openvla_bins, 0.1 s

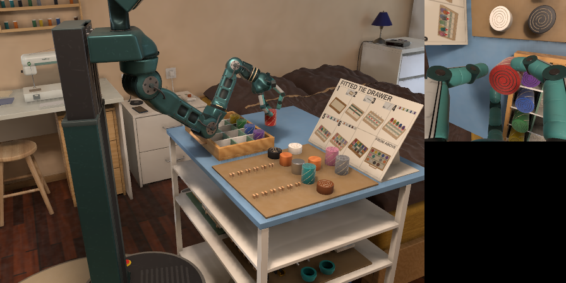R 253 -133 1696, 45 84 32, -89 39 24, 41, tips 0 -20 148, 29 17 152, -29 17 152. Base. Camera 724, -3 -92 -39

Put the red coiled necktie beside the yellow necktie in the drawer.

117 121 145 127 124 126 45 128 128 128 128 128 128 128 128 128 128 128 128
